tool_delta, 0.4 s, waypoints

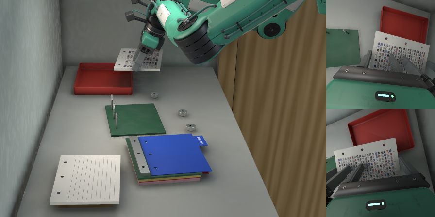R -65 544 1801, -43 90 -4, 5 7 100, 106. L -71 546 1667, -42 89 17, 3 -17 99, 52. Base. Camera 668, 1 39 92, 100 -3 0

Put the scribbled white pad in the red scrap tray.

R592527477506500493498 L579557482501502493499 B500499500
